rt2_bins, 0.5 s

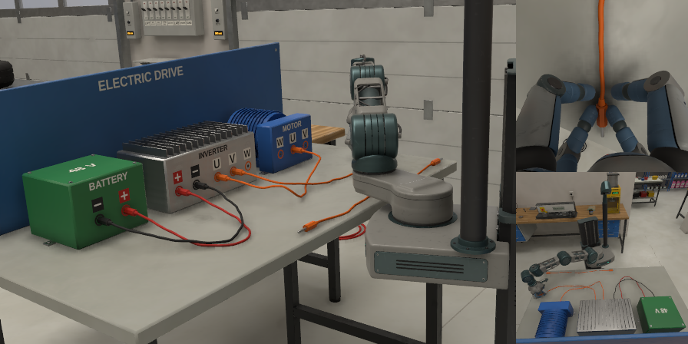R 316 -624 868, 0 0 -100, 84 -55 0, 26, tips 0 -26 154, 29 0 151, 0 19 157, -20 0 157. Base. Camera -110 1549 1431, 33 -90 -27, -94 -33 -6

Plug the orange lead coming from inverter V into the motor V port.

0 133 148 172 96 121 152 236 128 128 128 128 128 128 128 128 128 128 128 128 128 128 128
